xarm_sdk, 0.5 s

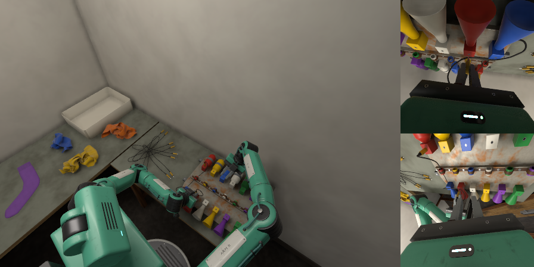R 638 -33 197, -48 21 -85, 14 -94 -31, 22. L 482 46 85, 70 4 -71, -6 100 0, 10. Base. Camera 154 -285 1145, 48 44 -76, 69 -73 1
right.set_servo_cartesian([637.6, -33.3, 196.7, -159.7, 25.2, 17.4])
right.set_gripper_position(169)
left.set_servo_cartesian([482.5, 45.7, 85.1, 179.6, 44.6, -177.0])
left.set_gripper_position(74)
base.move(0.0, 0.0, 0.0)

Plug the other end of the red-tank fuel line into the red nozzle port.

left.set_servo_cartesian([479.8, 46.8, 77.8, 180.0, 44.3, -176.7])
left.set_gripper_position(0)
